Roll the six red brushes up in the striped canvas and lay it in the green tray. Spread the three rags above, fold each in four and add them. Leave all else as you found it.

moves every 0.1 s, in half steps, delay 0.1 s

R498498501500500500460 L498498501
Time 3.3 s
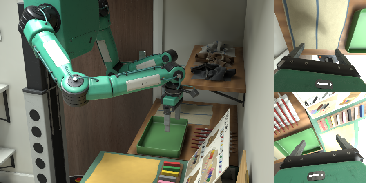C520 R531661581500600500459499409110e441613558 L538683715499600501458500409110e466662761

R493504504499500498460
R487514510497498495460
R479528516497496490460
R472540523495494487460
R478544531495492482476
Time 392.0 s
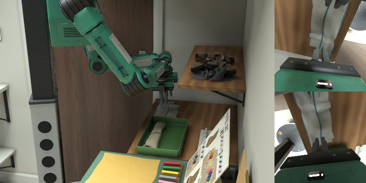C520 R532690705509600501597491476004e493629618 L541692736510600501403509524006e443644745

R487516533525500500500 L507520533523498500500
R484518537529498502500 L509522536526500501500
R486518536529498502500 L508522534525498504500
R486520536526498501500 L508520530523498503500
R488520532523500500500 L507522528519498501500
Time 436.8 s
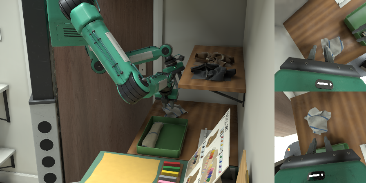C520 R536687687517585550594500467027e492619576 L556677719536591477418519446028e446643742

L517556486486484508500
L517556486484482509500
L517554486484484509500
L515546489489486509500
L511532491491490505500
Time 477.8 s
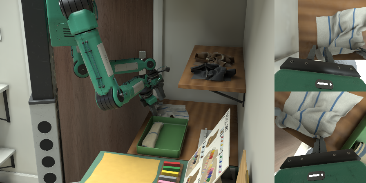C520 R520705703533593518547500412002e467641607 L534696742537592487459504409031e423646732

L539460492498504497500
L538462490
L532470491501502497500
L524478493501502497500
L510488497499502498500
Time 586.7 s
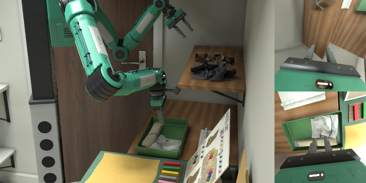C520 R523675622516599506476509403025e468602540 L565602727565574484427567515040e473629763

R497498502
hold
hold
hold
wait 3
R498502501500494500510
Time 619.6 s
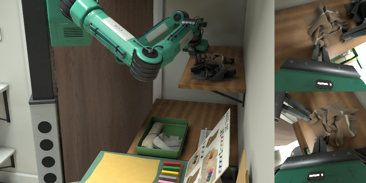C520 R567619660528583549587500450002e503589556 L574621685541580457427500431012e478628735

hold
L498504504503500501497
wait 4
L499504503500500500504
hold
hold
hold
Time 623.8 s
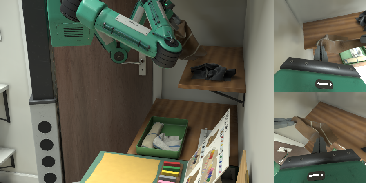C520 R545587694562570536550501414002e523588591 L554588732571565473449522417003e470632757

L496498500
hold
L496498498
hold
hold
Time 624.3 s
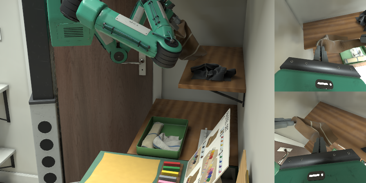C520 R545587694562570536550501414002e523588591 L554588731571565473449522417003e470632756

hold
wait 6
R494506501 L493506504500498500500
R489516501499502498500 L490516506500496500500
R482526501501502497500 L485528511502494499500
R478532501501502497500 L482534513502494499500
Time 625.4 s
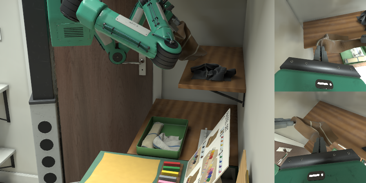C520 R543591694563569536550500413002e522591591 L552591733572565475451522416003e466634757

R476536502501502497500e487520494 L480538514502494499500
R476538502501502497500e488520495 L480538514502492499500
R478538501501502497500e486522496 L480540514503492498500
R480538502502502499500e485524497 L482540513503492498500
R480536502502504499500 L484538512501494497500
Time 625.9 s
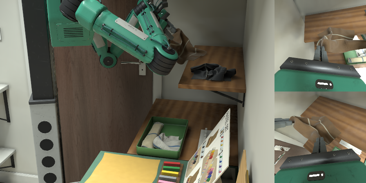C520 R538601694565568535548500412002e519597590 L548602736574565481456524413003e452640758

R480538502501504497500 L484540509501496497500
R480540502501502497500 L484542509501496497500
R482540501502502496500 L486542508
R486540499502504496500 L487542505498498497500
R487540501501504497500 L486540503e447510491
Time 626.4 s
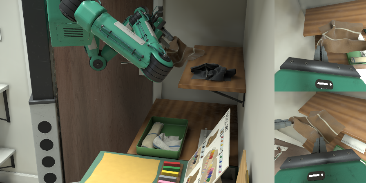C520 R534611695567565534545500411002e514604589 L544613738576563483459525412003e438643759

R487540501501504497500 L486542503500498496500
R485540502e484516496 L487542505
R485540502501502497500e485516495 L487542505501498497500
R485540502501504497500e485518497 L487540505500498496500
R487542501502504496500 L489542504
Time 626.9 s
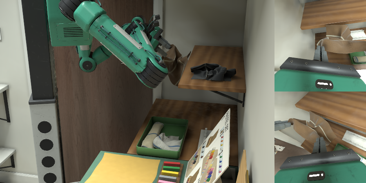C520 R531622695570564533542500409002e509609589 L541625740578561484461526412003e423645757

R487538501 L489540504498498497500
R488532500501502497500 L489534501
R491522500 L491522500
R494512501 L494512501
hold
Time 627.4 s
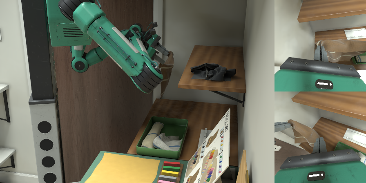C520 R529630696572562532541500409002e505613588 L539632740579559484462526411003e415645757

hold
hold
hold
hold
R498498497 L501496497
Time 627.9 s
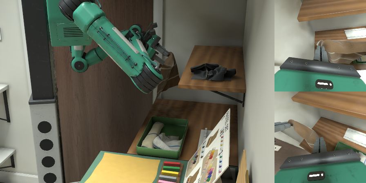C520 R529630696572562532541500409002e505613588 L539632740579560484462526411003e415645757

hold
L499498498
hold
hold
hold
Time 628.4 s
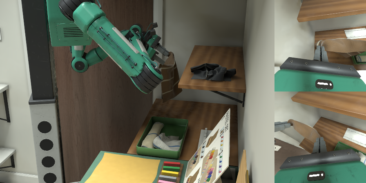C520 R529630695572562532541500409002e505613588 L539632740579560484462526411003e416645757

hold
hold
hold
hold
hold
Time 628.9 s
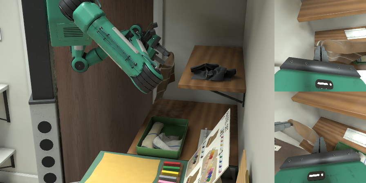C520 R529630695571562532541500409002e505613588 L539632740579560484462526411003e416645757

hold
hold
hold
hold
hold
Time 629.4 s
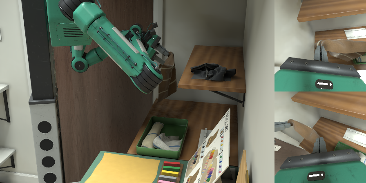C520 R529630695571562532541500409002e505613588 L539632740579560484462526411003e416645757

hold
hold
hold
hold
hold
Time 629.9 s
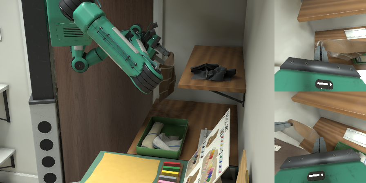C520 R529630695572562532541500409002e505613588 L539632740579560484462526411003e416645757

hold
hold
hold
hold
hold
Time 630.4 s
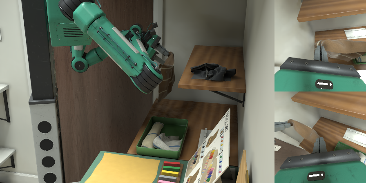C520 R529630695572562532541500409002e505613588 L539632740579560484462526411003e416645757

hold
hold
hold
hold
hold
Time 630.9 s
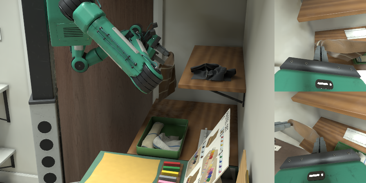C520 R529630695572562532541500409002e505613588 L539632740579560484462526411003e416645757

hold
hold
hold
hold
hold
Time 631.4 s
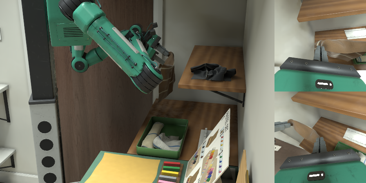C520 R529630695572562532541500409002e505613588 L539632740579560484462526411003e416645757

hold
hold
hold
hold
hold
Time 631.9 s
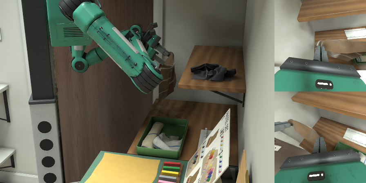C520 R529630695572562532541500409002e505613588 L539632740579560484462526411003e416645757

hold
hold
hold
Re492510502
Re470532503
Re450548505
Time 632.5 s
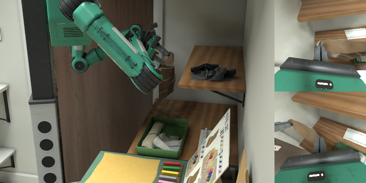C520 R529630695571562532541500409002e502616588 L539632740579560484462526411003e416645757

Re442552508
Re440550511
Re438548512
Re438544517
Re457530513
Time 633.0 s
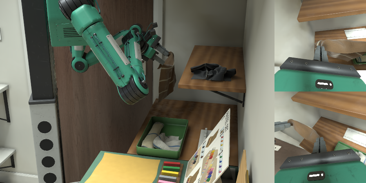C520 R529630695571562533541500409002e487629591 L539632740579560484462526411003e416645757

hold
hold
R507502496502504496500 L508502498500500496500
R516506491502506492500 L516504496498500492500
R524510489503506489500 L526508492496502489500
